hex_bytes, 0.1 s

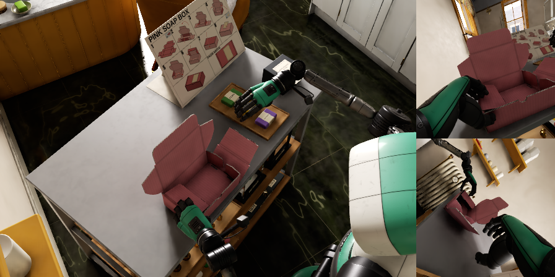R 121 1041 862, -58 81 -8, -57 -47 -67, 48, tips 15 15 124, 21 78 125, 4 78 125, -13 79 122, -27 80 110. L -45 1086 531, -3 82 57, 71 42 -57, 45, tips 15 -16 125, 21 -76 125, 4 -77 126, -12 -78 122, -28 -80 109. Base. Camera 1904, -1 81 59, 100 1 0

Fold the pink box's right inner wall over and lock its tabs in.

80080080080080080080A8008008008008008008008008008008008008008008008008008008008008008BD800800800800800800800800800800800800800800800800800800
